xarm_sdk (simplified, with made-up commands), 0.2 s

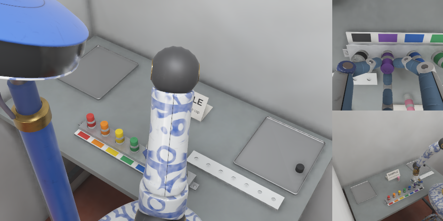R 354 182 68, 0 0 -100, 51 86 0, 24, tips 0 -21 144, 16 11 144, -18 10 144. Base. Camera -327 -278 1134, 57 39 -72, 55 -83 0
arm.set_servo_cartesian([354.0, 182.1, 68.3, -179.9, 0.1, 149.6])
arm.set_gripper_position(146)
arm.move_thumb(0.0, -20.6, 143.7)
arm.move_index(16.4, 10.7, 143.9)
arm.move_middle(-17.5, 10.1, 144.2)
base.move(0.0, 0.0, 0.0)

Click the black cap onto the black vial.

arm.set_servo_cartesian([357.4, 177.2, 90.0, -179.9, 0.2, 149.6])
arm.set_gripper_position(178)
arm.move_thumb(0.0, -25.6, 145.7)
arm.move_index(21.4, 12.7, 145.9)
arm.move_middle(-21.5, 12.1, 146.2)
base.move(0.0, -0.1, 0.0)
